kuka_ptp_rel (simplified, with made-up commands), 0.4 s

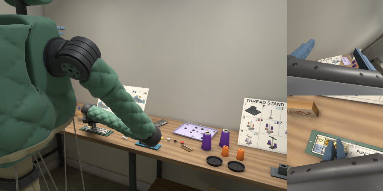R joints 35 21 -75 109 8 -74 -124, 623 135 31, 55 25 -80, 41 -91 0, 9. L joints 39 79 -19 112 -59 33 -11, 759 457 678, 71 -69 -12, -63 -71 33, 110. Torso joints 825. Base. Camera -615 -808 711, 87 39 -29, 41 -91 -1

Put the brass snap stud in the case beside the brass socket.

R: PTP_REL {A1 0.05, A2 0.04, A3 0.02, A4 0.04, A5 0.13, A6 -0.05, A7 -0.05}
R: GRIP(20.2)
L: PTP_REL {A1 0.04, A2 -0.02, A3 -0.03, A4 0.00, A5 -0.05, A6 0.01, A7 0.04}
